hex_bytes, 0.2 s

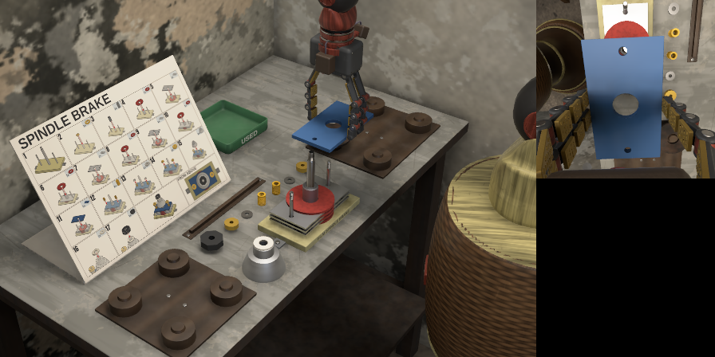R 124 869 1404, 1 100 1, -80 0 61, 89. Base. Camera 1072, 0 58 81, 100 1 0

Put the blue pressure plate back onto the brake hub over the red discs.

A058177D2800800800666800800800
